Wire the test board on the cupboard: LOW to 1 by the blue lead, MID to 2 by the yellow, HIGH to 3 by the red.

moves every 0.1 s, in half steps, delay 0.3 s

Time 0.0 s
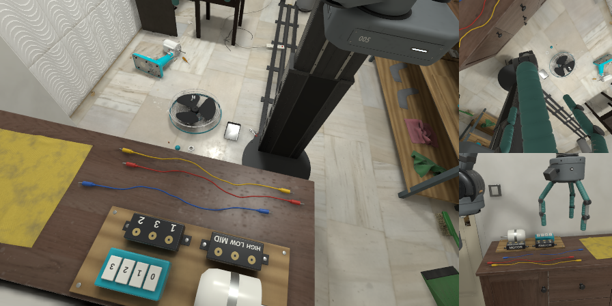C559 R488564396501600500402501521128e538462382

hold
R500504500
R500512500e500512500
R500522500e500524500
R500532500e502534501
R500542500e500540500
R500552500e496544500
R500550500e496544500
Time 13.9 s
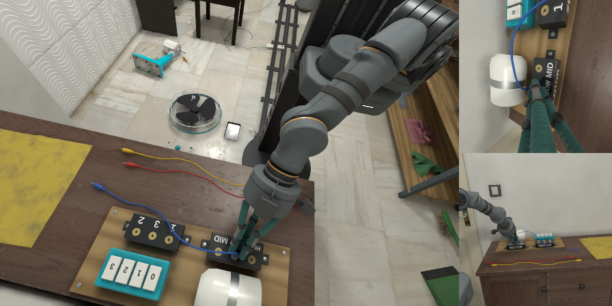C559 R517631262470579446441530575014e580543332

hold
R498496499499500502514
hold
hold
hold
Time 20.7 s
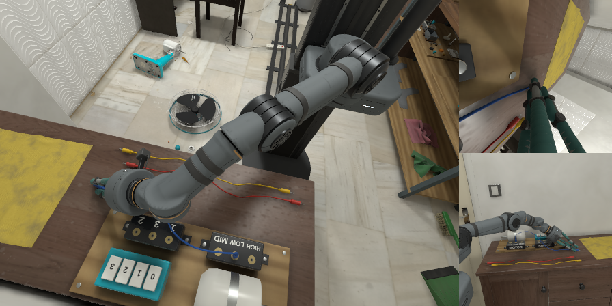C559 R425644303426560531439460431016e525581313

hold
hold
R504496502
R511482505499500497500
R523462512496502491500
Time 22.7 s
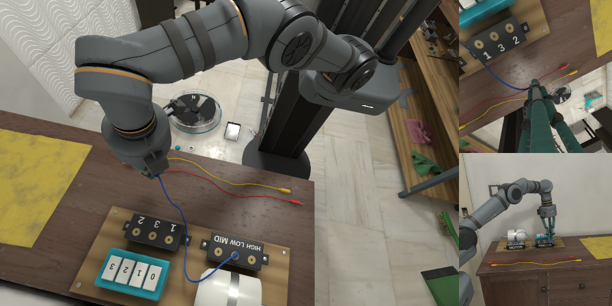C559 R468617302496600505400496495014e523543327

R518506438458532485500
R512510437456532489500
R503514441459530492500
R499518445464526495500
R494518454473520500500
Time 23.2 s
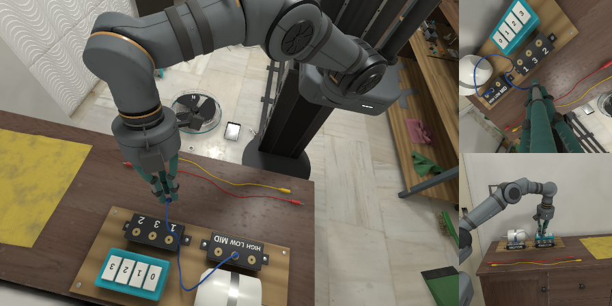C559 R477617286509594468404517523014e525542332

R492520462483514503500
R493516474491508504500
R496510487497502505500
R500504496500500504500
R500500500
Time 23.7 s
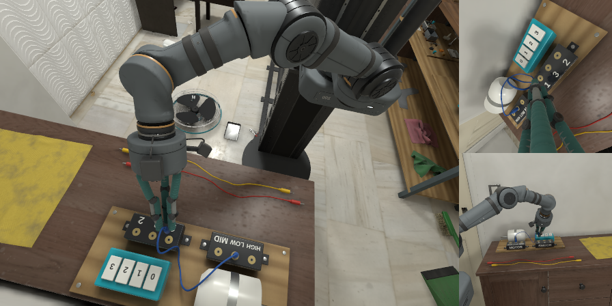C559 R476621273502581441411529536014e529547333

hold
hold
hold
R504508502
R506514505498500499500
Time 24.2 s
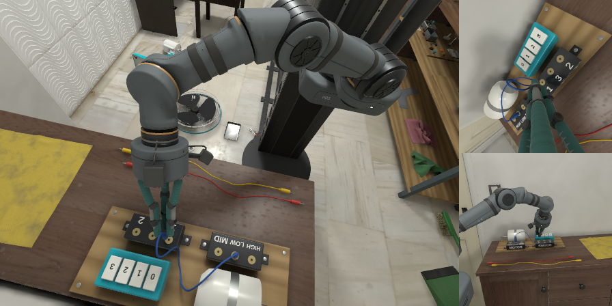C559 R476622271499580440411527537014e531548333

R506516505499500497500
R504514505
R502512501501500498500
R500510496
R496508494
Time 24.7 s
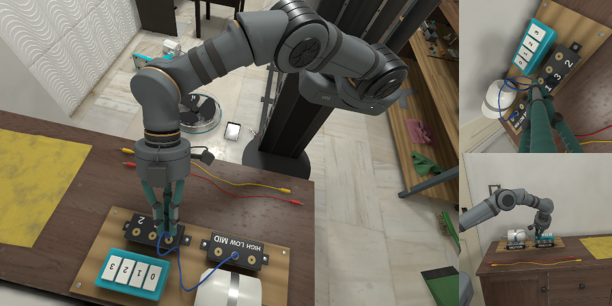C559 R477625272500580440411528536014e531549333

R495508493
R496506494
R497506496
R498508499
R499512497
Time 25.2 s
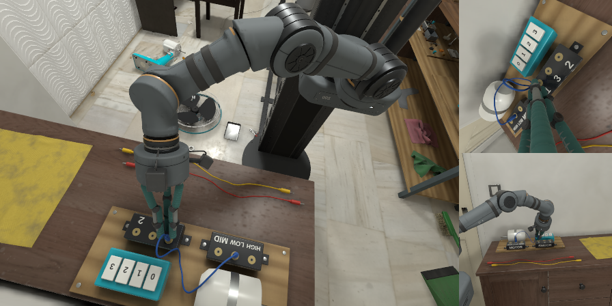C559 R476627271501580440411529536014e529551332

R499510497
hold
hold
R501510503
R503516504
R503518504
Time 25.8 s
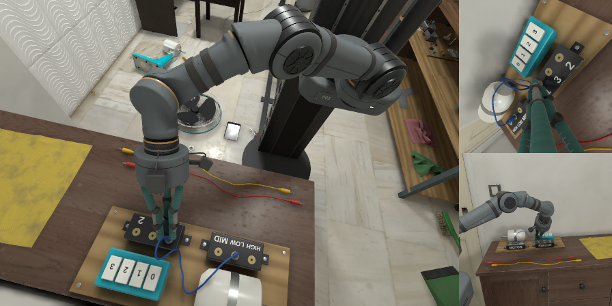C559 R476628270501580439411529536014e529551332

R503518504
R504522502
R504526502
R504526502
R505528503
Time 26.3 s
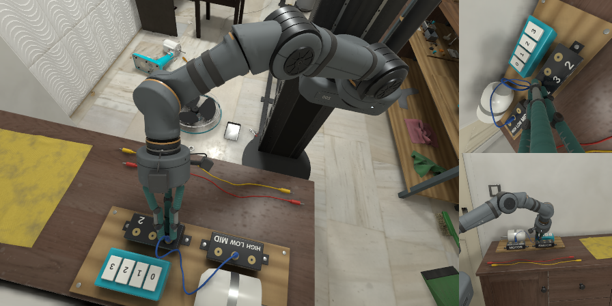C559 R477630271500579438411528536014e529552332

R505532503
R505536503
R506536501
R506532501
R504522500
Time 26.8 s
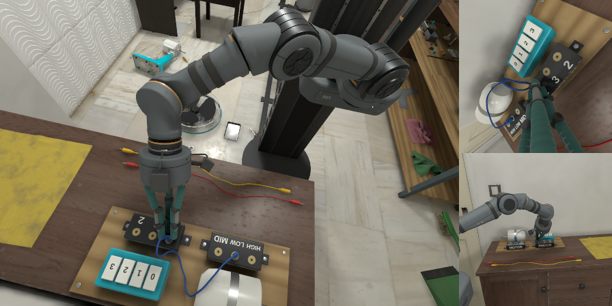C559 R477631271499578437411529536015e529553333

R501512498
R501504498
R501496498
R501496498
hold
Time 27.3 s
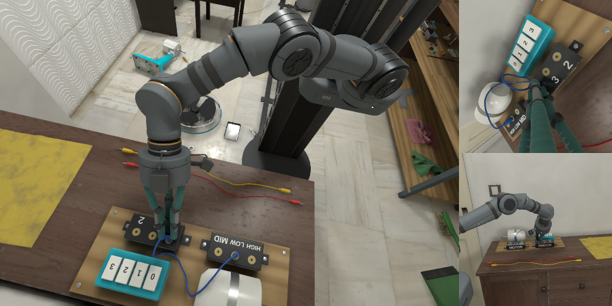C559 R476631271500579438411529536014e529553333

R501496498
hold
R501496498498500499514
hold
hold
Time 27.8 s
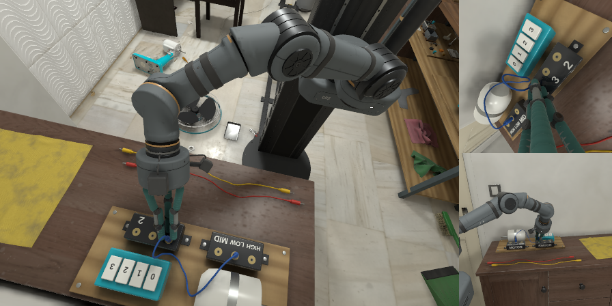C559 R476631271501580440411528537014e529552332

hold
R500502504e505504503
R499492515e503498508
R500478527502498501500e504488513
R497462546506496501500e503472520
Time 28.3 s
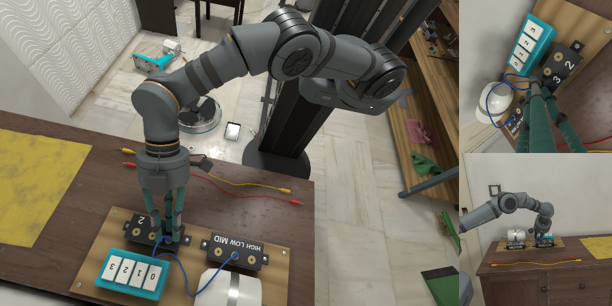C559 R477630271501580440411529536028e529552332

R495454558513492500500
R488452563526482502500
R483454563537472503500
R480460562542468506500
R475466562541466508500
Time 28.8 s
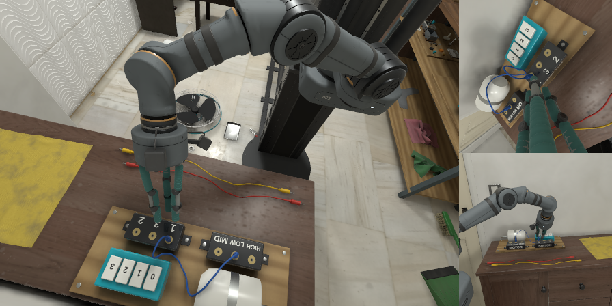C559 R476622282503584446409525534028e530547336

R474470559539466511500
R472474560539466516500
R472482555538466517500
R473488553537466519500
R471496553536466521500
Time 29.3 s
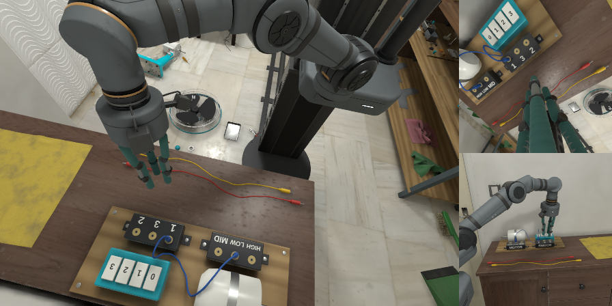C559 R469611300505599485401506508028e519541334

R472500551535466524500
R471508548531466527500
R472514546530466529500
R472520546529466531500
R473526544528466532500
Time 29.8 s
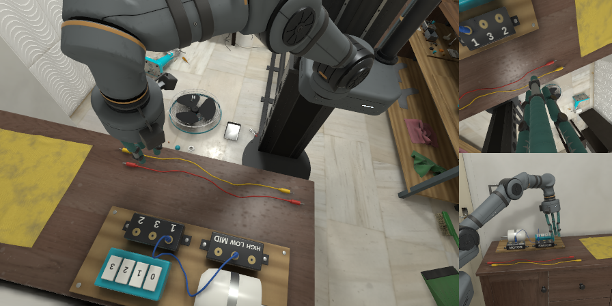C559 R461610314483597515404488475028e525537330

R476534539525466535500e564500494
R476540535522466536500e561514500
R480548530519466537500e554532505
R483554525515468537500e552554513
R487562520512472533500
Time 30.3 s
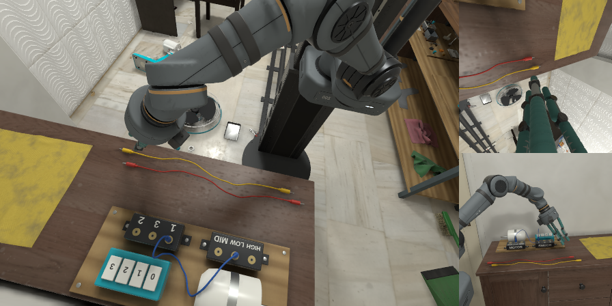C559 R453617325452584526421472445028e538534328

R489566517509480527500
R491564513506488519500
R491554509502496510500
R493536505500500504500
R496522503
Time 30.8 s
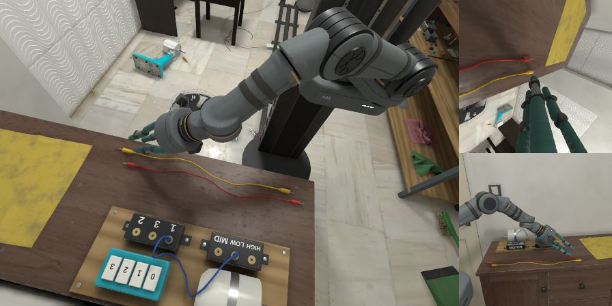C559 R449632331425563520448461424028e550550332

R500510500
hold
hold
R486502502500500500495
R471506503
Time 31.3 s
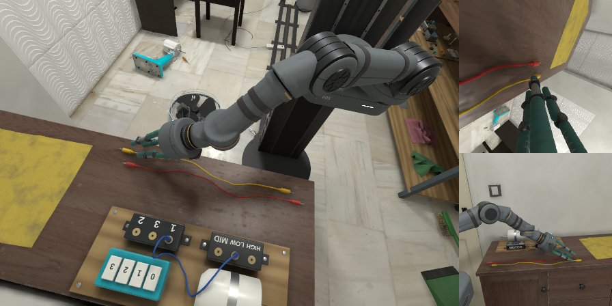C559 R447639332422560520450460423028e550561334

R461512505
R461516505
R473514504
R486512502
R494512499
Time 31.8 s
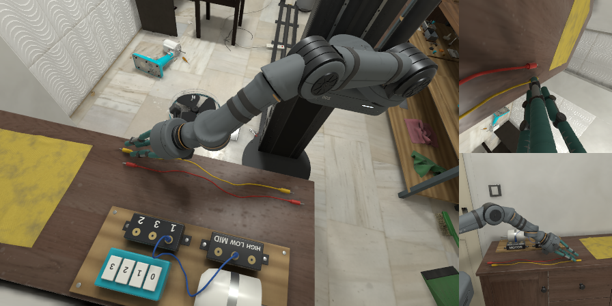C559 R440642333423560520449460424023e544564333

R498512499
hold
hold
R500508500498500499490
R500508500498500499490
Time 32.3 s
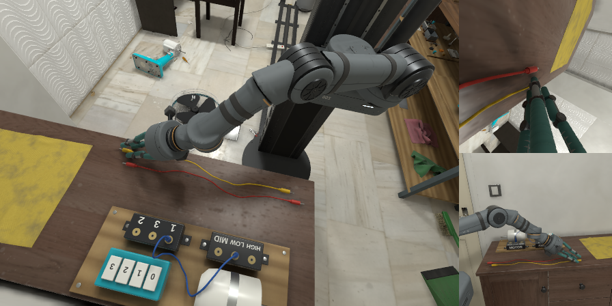C559 R438644333422560520450460423023e542567333

R500508500501500498490
R499506497501500498482
hold
hold
R500502500
R501488498499500497500
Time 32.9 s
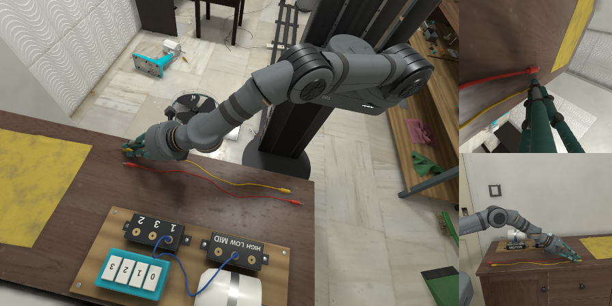C559 R438644333423560520449460424015e542566333

R503468495498500495500
R506452492495506484500
R511446488491516473500
R514448485489524465500e449400485
R523452482486530461500
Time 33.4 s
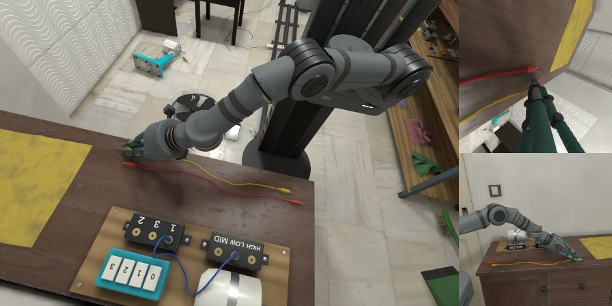C559 R439640332425563520448461424014e540557332

R535456475482534461500
R542460470477536461500
R545464465474534462500
R549468462473534464500
R552474459470534467500
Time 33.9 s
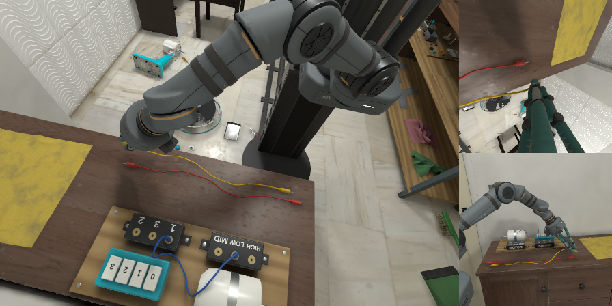C559 R444627328450583527423472443014e530540329

R551478457469536468500
R547480452468536470500
R542486448465534471500
R536490442462534474500
R527492438460536477500
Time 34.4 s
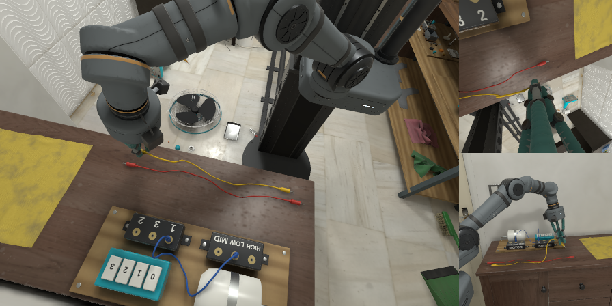C559 R457618318486598514403490477014e520539333

R514498433461536480500
R503504428462536483500
R491508426460536486500
R481510423458536490500e496530507
R474512428461532493500e498534504
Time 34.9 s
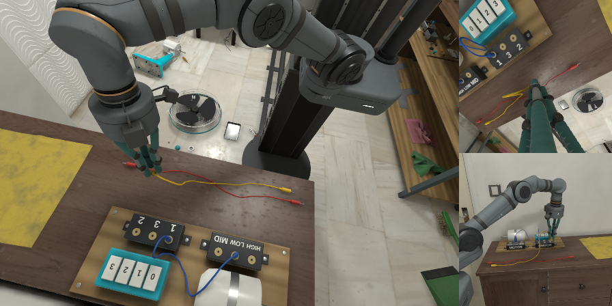C559 R465616300509597477402512513014e513543339

R472514436466528496500e500530500
R473514448474522498500e499526497
R477516457482516500500e497530492
R482514469
R489510481
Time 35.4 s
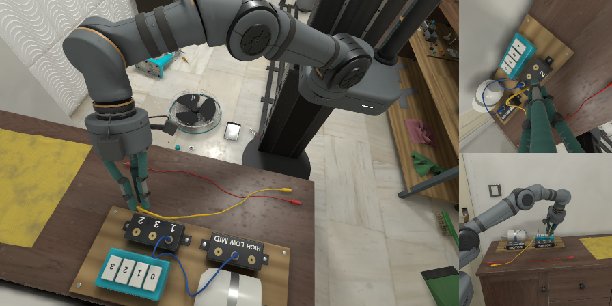C559 R460619281506583445410528533014e512551339

hold
R498500499498500499500
hold
hold
hold
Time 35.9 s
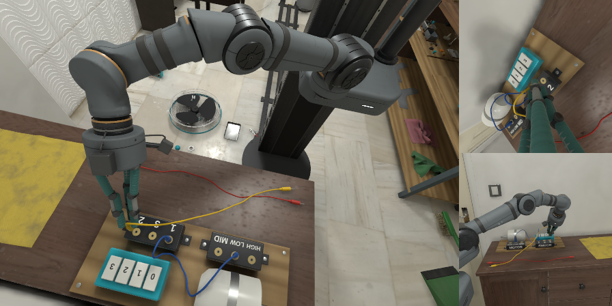C559 R457621275502580440412530536014e510555338

hold
hold
R501508503
R504516505
R504520505499502497500
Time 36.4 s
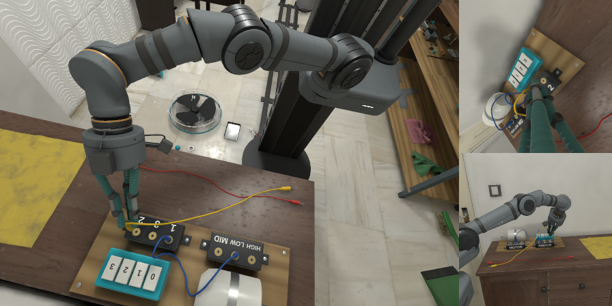C559 R457621275503580440412530536014e510555338

R504518505
R500514500
R498510495
R496508494
R496506494
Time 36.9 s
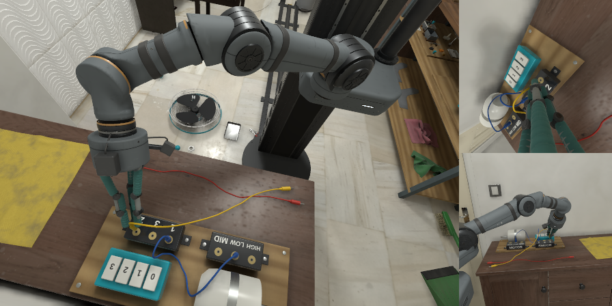C559 R457625276503580440412531537014e511556338

R497506496
R497508496
R499508497
R498510499
R498508499
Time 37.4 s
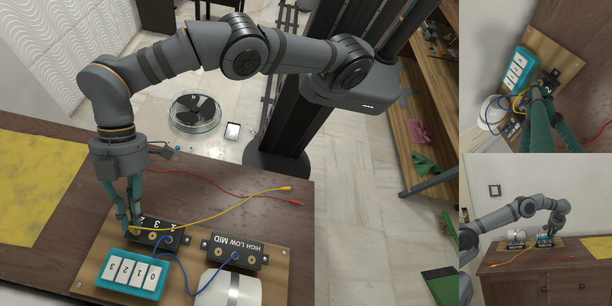C559 R457627275503580440412531537014e510558338

hold
hold
R502508501500500500500
R503512504
R503516504
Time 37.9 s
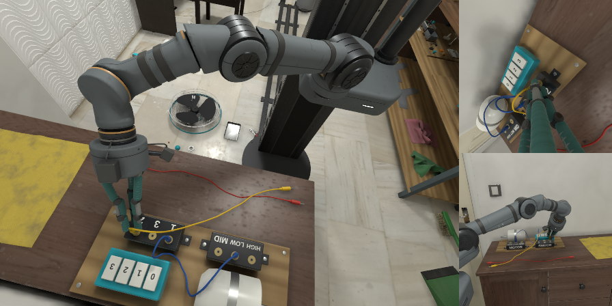C559 R457629275504580440412532536014e509559338

R503518504
R505520503
R504522502
R506524501
R505528503
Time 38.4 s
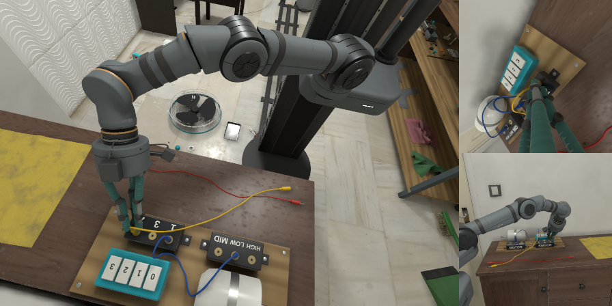C559 R457630275503579439412532536014e510560338

R506534501
R508538502
hold
R506530501
R504522500
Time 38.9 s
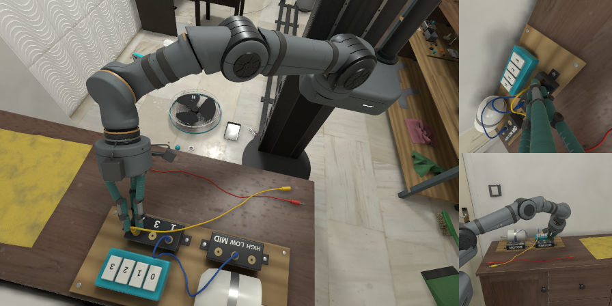C559 R457631275502578437412532536015e510560338

R503510499
R501502498
R501496498
R501494498
hold
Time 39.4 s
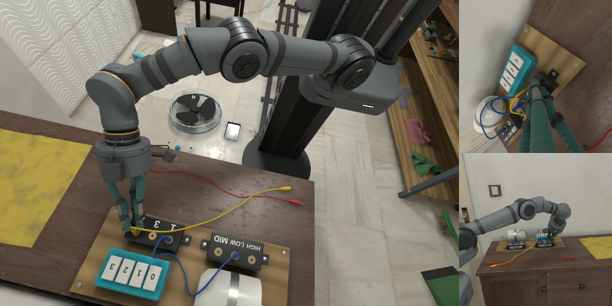C559 R457631275503579439412532536014e509560338

hold
R502500501
hold
R500498500500500500500
hold
